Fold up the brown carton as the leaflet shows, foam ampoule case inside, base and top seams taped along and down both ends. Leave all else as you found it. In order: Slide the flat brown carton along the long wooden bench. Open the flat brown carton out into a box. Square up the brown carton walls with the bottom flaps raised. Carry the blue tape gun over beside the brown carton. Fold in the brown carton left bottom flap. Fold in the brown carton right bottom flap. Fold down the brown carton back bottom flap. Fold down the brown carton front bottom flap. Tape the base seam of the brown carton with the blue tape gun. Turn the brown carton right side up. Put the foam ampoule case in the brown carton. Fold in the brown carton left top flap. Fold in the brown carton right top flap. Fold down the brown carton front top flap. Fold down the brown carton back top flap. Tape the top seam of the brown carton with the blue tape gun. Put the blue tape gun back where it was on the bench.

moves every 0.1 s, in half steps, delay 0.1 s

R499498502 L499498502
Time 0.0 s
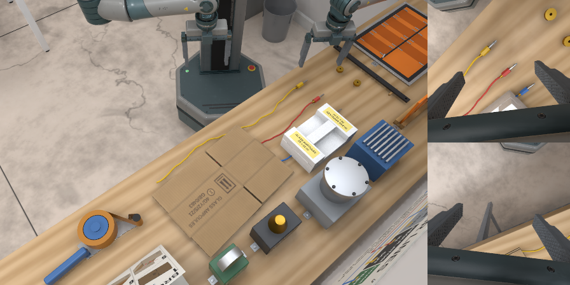C560 R503725464500600500600500508128e420670473 L605726466500600500600500508128e672670518

R499494502 L499494502
R499486502e500490500 L499484502e498488496
R499472502e500474500 L499470502e498474496
R499454502e500458500 L498454503e498456496
R498440503e500446500 L498440503e498446496
R498428503e501438498 L498428503e498438496
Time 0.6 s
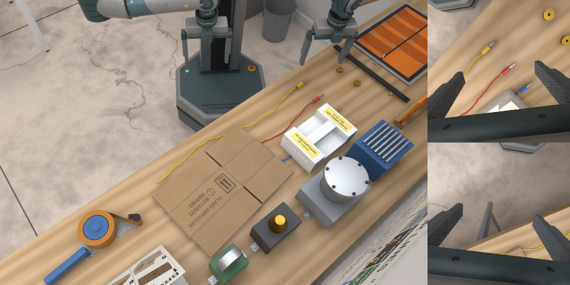C560 R503721464500600500600500508128e420666473 L605723466500600500600500508128e672667518

R498428503e501436498 L499426502e498436496
R499432502e501438498 L499432502e498438496
R499436502e501440498 L499434502e498440496
R499436502e501440498 L499434502e498440496
R499438502e500440500 L499436502e498440496
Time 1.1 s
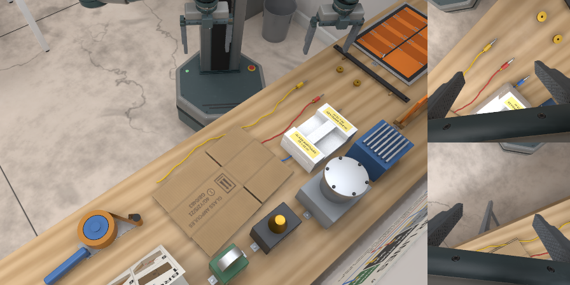C560 R503708464500600500600500508128e420653473 L605709466500600500600500508128e672654518

R499438502e500440500 L498438503e498440496
R499436502e500440500 L498438503e498438496
R499436502e500440500 L499438502e498440496
R498438503e500442500 L499438502e498440496
R498442503e500446500 L499442502e498444496
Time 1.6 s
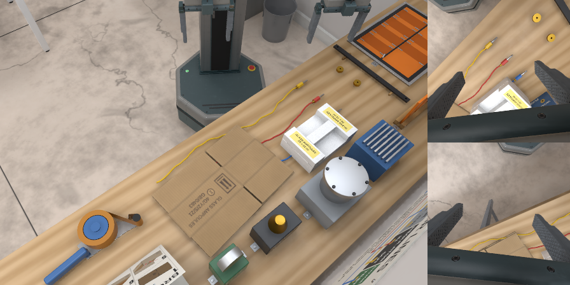C560 R503695464500600500600500508128e420641473 L605697466500600500600500508128e672642518

R498452503e500452500 L499452502e500448497
R499466502e500466500 L498466503e500462497
hold
hold
hold
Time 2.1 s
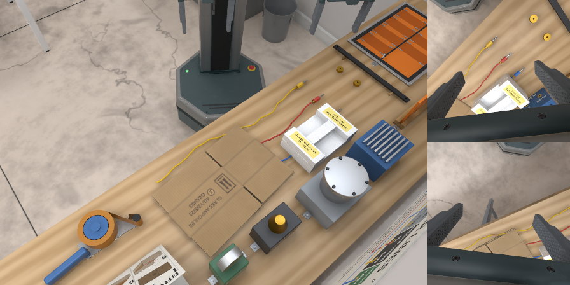C560 R503687464500600500600500508128e420632473 L605688466500600500600500508128e672632518

hold
hold
R479536453480492491460 L530530460474508499460
R460572404459482481460 L560562418451516497460
R445590370443470477460 L579576387433526494460
R442582364434460476500 L580564380425534491478
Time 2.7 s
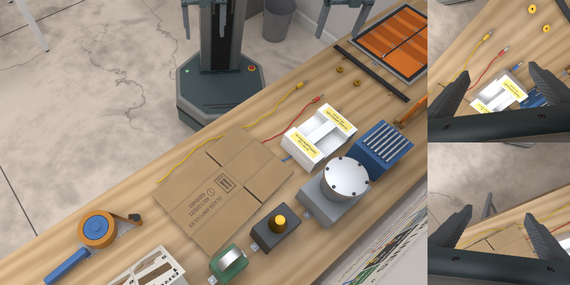C560 R501691457504600492599497511088e415635475 L609692461500599490600501505092e674635522

R445562370429454482500e385566583 L572542384423544487500
R451544382427450485500 L558522394424550483500
R463518400427446493500 L537500409426556477500
R473498420427442495500 L517482424430558475500
R484480440428440501500 L494466439434562473500
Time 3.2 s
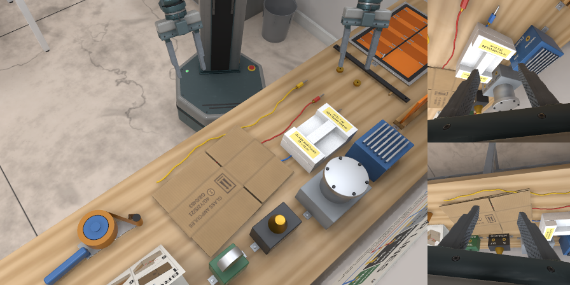C560 R491704432525585454590497543070e394649491 L622702438497583444597489478070e683644538

R492470455429438504500 L476456451436564472500e519506550
R502460472429438506500 L458448466438566471500
R510454485431436508500 L445446478439568469500
R519448501433436512500 L431444493441570469500
R523448516434438514500 L422446506444570468500
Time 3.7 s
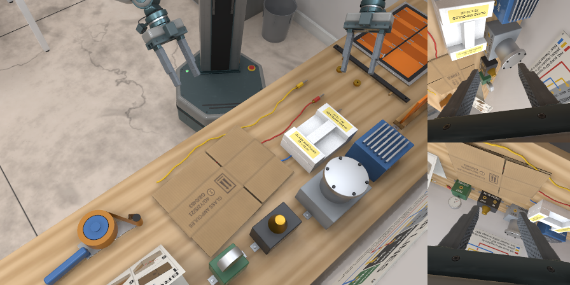C560 R490699422548559435565527571070e382653504 L618694428479554419575456451070e686646548

R529446528434438514500 L413448519447570468500
R531448539434438514500 L408450530447570468500
R533450547434436517500 L405454541450570467500
R531454556436436518500 L403460551450570467500
R531458564436436518500 L404466560451572465500
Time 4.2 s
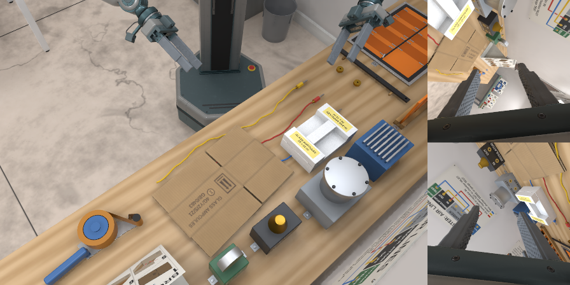C560 R496689427571536439527566570070e376650512 L601684431449532421535423446070e687645550

R529464570437436519500 L404474567453572467500
R526472574436436521500 L411482574454572465500
R521480578438436522500 L416492581455572463500
R517488580438436525500 L426502585455572463500
R511494581438436525500e510446485 L432508586458572463500
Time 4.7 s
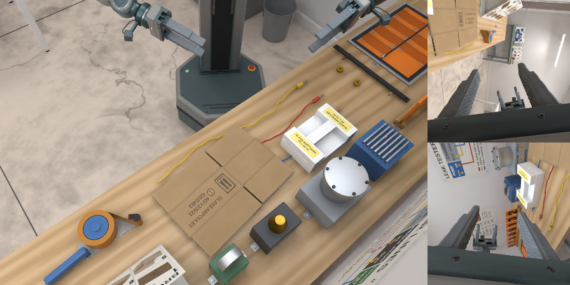C560 R502682440589525462490592538070e375639512 L582679444421525444492405470070e685634545

R505500579439436528500e514450483 L443514585459572461500
R499508575440436529500 L451518580459572461500e475460448
R490514566442436530500 L463524577460572460500e476470451
R482518561442436530500 L474530572458572458500e472474449
R473522552443436533500 L486532561460572457500e471472448
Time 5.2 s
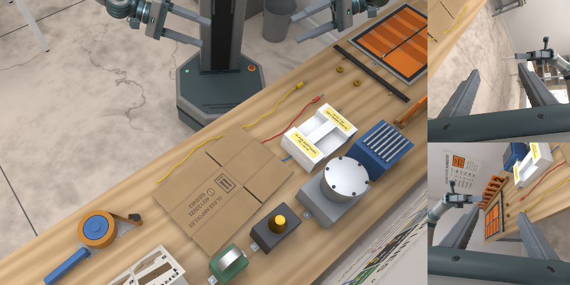C560 R503683455594532491466593487070e377628509 L571682460409536478461408511070e682625536

R467524543443436533500e523460477 L495532553461570455500
R458524529443436536500e522464479 L504530539461570455500e464462443
R450524516445436537500e523466477 L514528525460568452500e459464440
R440520502445436540500e523470477 L524524512461568451500
R435514488446438542500e526466477 L530516496461566448500
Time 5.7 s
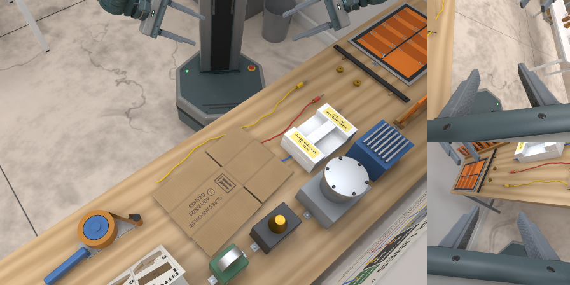C560 R496687463583554513465569437070e380620506 L569689470421560507453432556070e675618526

R428504471446440545500e533454474 L537504479461564448500
R422492455447442548500 L538490463460562445500
R416474438447444551500 L539470444459560444500
R413456426448446554500 L537450430457558440500
R410434412450448558500e554412479 L533428415455554439500
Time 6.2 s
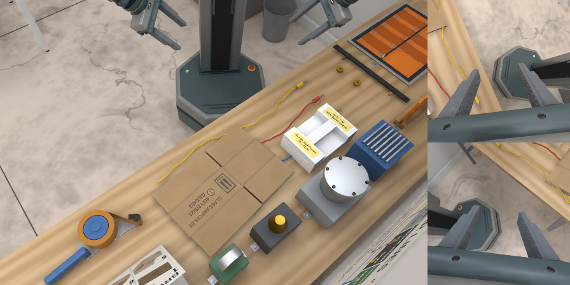C560 R482688457555582517483530406070e385611503 L576690465453587515468468589070e664605515

R412420409452452557500e556410483 L526416411457550440500
R436434431466466542500e545430488 L517430431469534456500
R464458460e530460492 L509458463481520475500
R488482486492492511500e516482494 L505482486
hold
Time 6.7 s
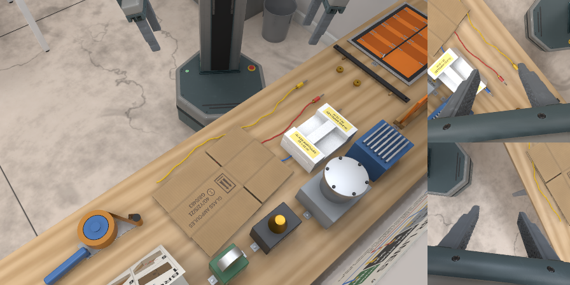C560 R466677442523597503507501400070e393596501 L581677450488599500491499600070e648587508

hold
hold
R500498503
hold
L499498504
R501496506
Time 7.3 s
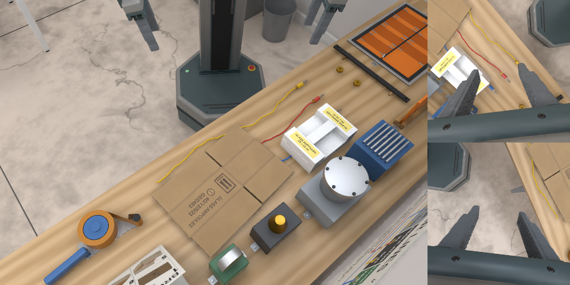C560 R466676441521598501508500400070e394595501 L581676450490599499493501600070e647586508

L501498506
hold
hold
hold
hold
B501497502
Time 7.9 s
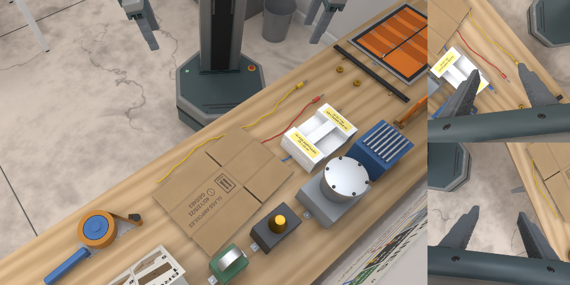C560 R466676441521598501508500400070e394595501 L581676450490599499493501600070e647586509

B504491506
B507483510
B510477513
B512471517
B515465521
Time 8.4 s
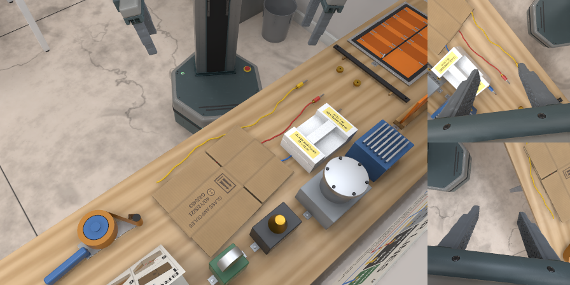C560 R464676436520598502511500401070e390595494 L579676448489599498489501599070e643586509

B517459524
B520454527
B522450530
B524446533
B525442535
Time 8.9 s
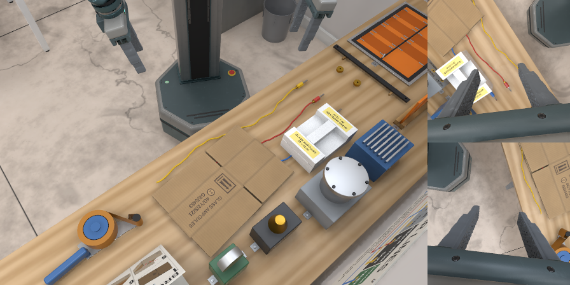C560 R457676417520598504521500402070e378595470 L570676442490599497479501598070e629586508

B527439537
B528437538
B529436538
B529435539
B529435539
